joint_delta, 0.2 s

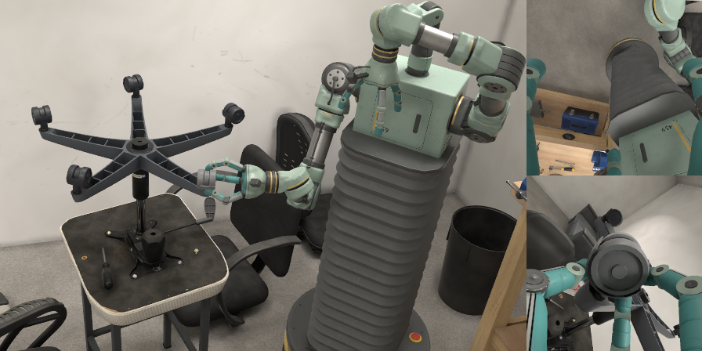R joints 23 1 -11 114 -42 -93 133, 547 -366 1111, 54 -84 1, -75 -48 46, 35, tips 0 -32 146, 21 23 145, -5 14 139. L joints 137 9 -93 81 -90 127 -60, 382 -6 1362, 0 0 -100, 0 -100 0, 142, tips 0 82 147, 71 -41 147, -71 -41 147. Torso joints 432. Camera 1857 393 2167, -75 -35 -56, -47 88 8

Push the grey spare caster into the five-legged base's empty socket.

R491499500491499504511483t500518494i484481492m498490499 L500499498496499501497500
